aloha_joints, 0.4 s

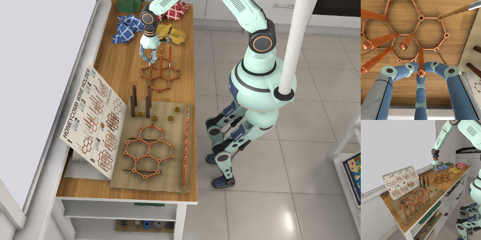R joints 16 29 102 3 41 -70, 460 -138 143, -1 0 -100, 62 78 -1, 10, tips 0 -13 146, 11 7 145, -11 7 145. Torso joints 268. Base. Camera 570 1184 1189, -14 -65 -75, -99 15 6
[0.280, 0.499, 1.789, 0.054, 0.722, -1.220, 0.07, 0.000, -0.013, 0.146, 0.011, 0.007, 0.145, -0.011, 0.007, 0.145, 0.268, 0.000, 0.000, 0.000]

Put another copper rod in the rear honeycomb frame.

[0.280, 0.513, 1.795, 0.055, 0.702, -1.222, 0.00, 0.000, -0.006, 0.142, 0.001, 0.003, 0.140, 0.000, 0.002, 0.139, 0.268, 0.000, 0.000, 0.000]
